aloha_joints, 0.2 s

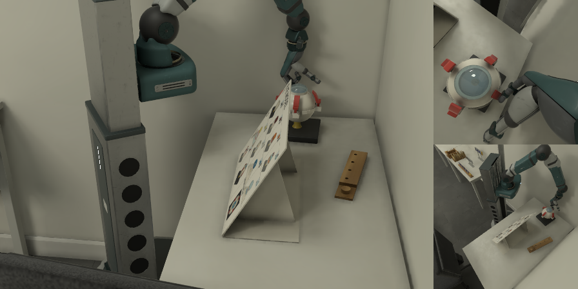R joints -3 42 105 34 -131, 552 -7 129, 42 -43 -80, -56 57 -60, 44, tips 15 -12 123, 22 54 124, 5 40 64. Torso joints 679. Base. Camera -426 -1558 887, 34 81 -47, 92 -40 -2
[-0.058, 0.733, 1.828, 0.586, -2.292, 0.46, 0.015, -0.012, 0.123, 0.022, 0.054, 0.124, 0.005, 0.040, 0.064, 0.679, 0.000, 0.000, 0.000]

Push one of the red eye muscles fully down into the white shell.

[-0.036, 0.754, 1.740, 0.651, -2.083, 0.44, 0.015, -0.012, 0.123, 0.021, 0.049, 0.122, 0.005, 0.040, 0.064, 0.679, 0.000, 0.000, 0.000]
